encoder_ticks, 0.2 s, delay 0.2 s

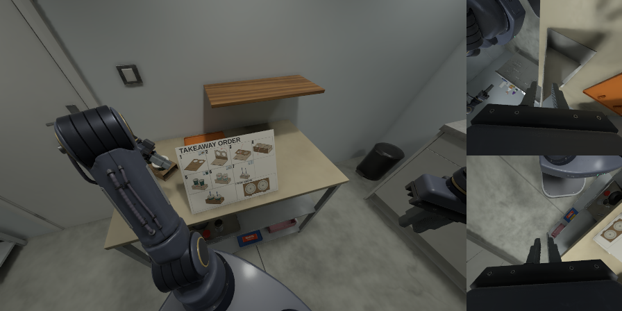R joints -10 -1 6 92 -19 95 16, 356 -234 318, 0 0 -100, 0 100 0, 14. L joints 42 13 -31 86 32 106 -105, 268 464 214, 27 -74 -61, 59 63 -50, 30. Torso joints 428. Base. Camera 42 41 665, 62 35 -70, 49 -87 0
1938,2039,2122,3091,1831,3125,2226,14,2528,2201,1693,3024,2409,3258,850,30,428,0,0,2048

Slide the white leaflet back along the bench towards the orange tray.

done
